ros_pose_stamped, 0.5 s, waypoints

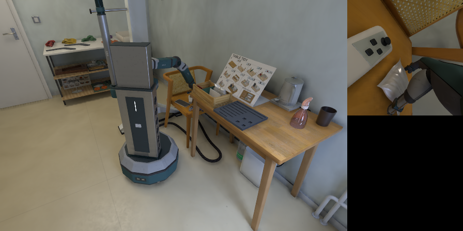R 596 -456 481, -5 -52 -86, 100 -8 0, 96, tips 15 -12 123, 24 104 125, 6 106 125. Base. Camera -1266 -480 1475, 82 15 -56, 17 -99 -2
pose: {position: {x: 0.5965, y: -0.4556, z: 0.4814}, orientation: {x: 0.707, y: 0.654, z: -0.199, w: 0.181}}
gripper: {position: 0.0960}
thumb: {thumb_x: 0.0150, thumb_y: -0.0123, thumb_z: 0.1229}
index: {index_x: 0.0238, index_y: 0.1041, index_z: 0.1249}
middle: {middle_x: 0.0064, middle_y: 0.1062, middle_z: 0.1252}
base: {forward: 0.0000, left: 0.0000, turn_left: 0.000}

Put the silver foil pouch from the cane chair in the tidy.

pose: {position: {x: 0.5969, y: -0.4549, z: 0.4685}, orientation: {x: 0.707, y: 0.654, z: -0.199, w: 0.183}}
thumb: {thumb_x: 0.0151, thumb_y: -0.0120, thumb_z: 0.1226}
index: {index_x: 0.0239, index_y: 0.1057, index_z: 0.1246}
middle: {middle_x: 0.0064, middle_y: 0.1064, middle_z: 0.1252}
base: {forward: -0.0001, left: 0.0000, turn_left: -0.001}
